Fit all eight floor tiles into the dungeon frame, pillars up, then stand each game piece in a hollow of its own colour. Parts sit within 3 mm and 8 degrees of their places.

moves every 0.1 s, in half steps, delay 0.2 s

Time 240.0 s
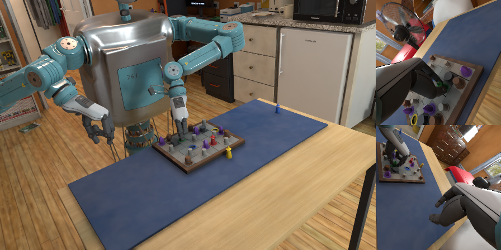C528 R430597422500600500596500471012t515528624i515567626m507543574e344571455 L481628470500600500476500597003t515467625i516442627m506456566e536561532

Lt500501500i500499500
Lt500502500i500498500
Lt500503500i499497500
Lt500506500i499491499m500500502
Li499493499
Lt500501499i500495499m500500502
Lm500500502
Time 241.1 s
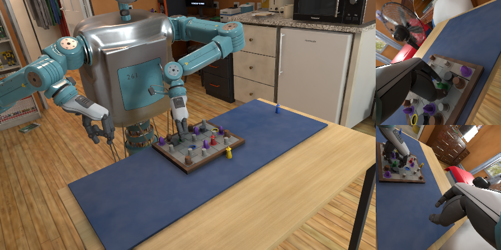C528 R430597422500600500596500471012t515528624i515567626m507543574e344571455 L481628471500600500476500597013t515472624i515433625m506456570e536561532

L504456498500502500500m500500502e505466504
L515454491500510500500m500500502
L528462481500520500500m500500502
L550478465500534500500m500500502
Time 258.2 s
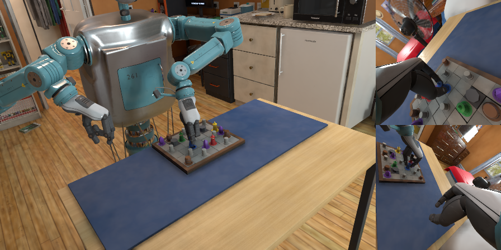C528 R430597422500600500596500471012t515528624i515567626m507543574e344571455 L490625458500600500464500593003t516467624i516443626m506456566e533557530

L503504500496500499500
L503508500494500501500
L503510500497500500500
L501512498
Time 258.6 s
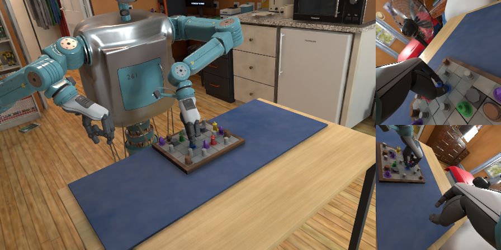C528 R430597422500600500596500471012t515528624i515567626m507543574e344571455 L490625458500600498464502593003t516467624i516443626m506456566e534557530

L498512499
L500510500
hold
L500502500
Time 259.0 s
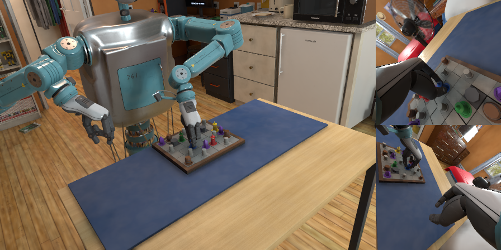C528 R430597422500600500596500471012t515528624i515567626m507543574e344571455 L491628458500600497464503593003t516467624i516443626m506456566e534559530

hold
hold
hold
Lt500496499i501505498
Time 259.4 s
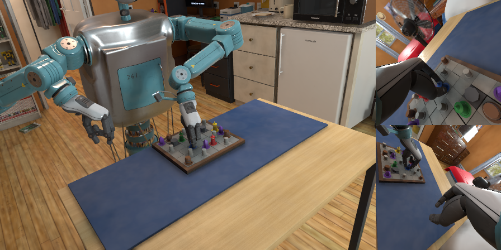C528 R430597422500600500596500471012t515528624i515567626m507543574e344571455 L491628458500600497464503593003t516468624i516443626m506456566e534559530

Lt500499500i500501500
Lt500501500i500499500
Lt500501500i500499500
Lt500502500i500498500
Lt500503500i499497500
Lt500507500i499491499m500500502
Lt500505500m500501505
Lt500502500i500494499
Lt500498500i500498500m500500505
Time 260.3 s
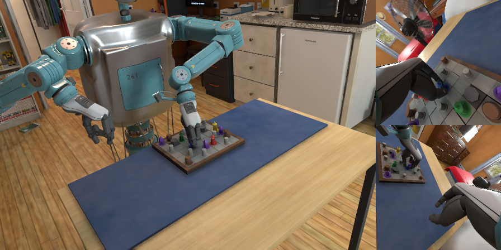C528 R430597422500600500596500471012t515528624i515567626m507543574e344571455 L491628458500600497464503593010t516472624i515439626m506456566e534559530

L500498500m500500502
L500492500i500501500m500500502
L503482502i500501500m500500502
L509462507500502500500
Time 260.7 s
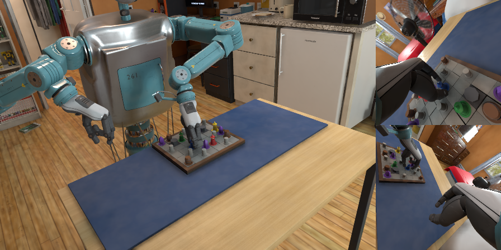C528 R430597422500600500596500471012t515528624i515567626m507543574e344571455 L491628458500600497464503593014t516473624i515433626m506457572e534559530

L524446518500504500500
L544442537500508500500e543454549
L564446555503510500500
L578456569503514500500
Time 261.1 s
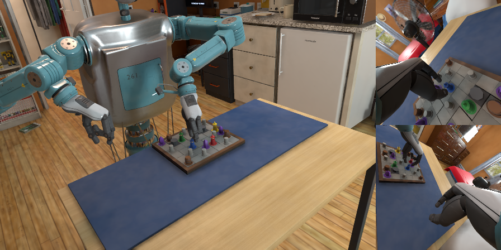C528 R430597422500600500596500471012t515528624i515567626m507543574e344571455 L493621459500600497466503594012t516473624i515434626m506457574e537555533

L586466575502516501500
L592472577502516501500e558480621
L594474578503516500500e545482624
L591474579503516500500e532486624
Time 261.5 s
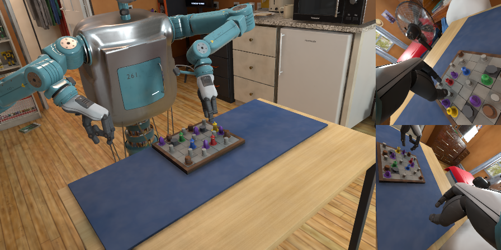C528 R430597422500600500596500471012t515528624i515567626m507543574e344571455 L509611473500600497475503597012t516473624i515434626m506457574e550548552

L591474579503516500500
L592472577503514500500
L592472577503514500500
L592472577503516500500
